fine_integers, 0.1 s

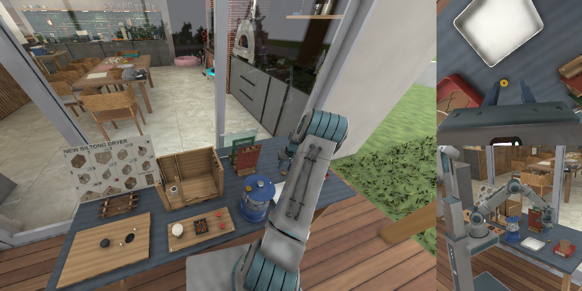R 510 -351 85, 0 1 -100, 41 91 1, 41. Base. Camera 7 134 758, 75 -14 -65, -18 -98 0
51039,-35074,8517,-6562,-30699,-161,4103,0,0,0

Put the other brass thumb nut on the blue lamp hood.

52498,-37242,5783,-3410,-31288,-81,4103,1,1,-3
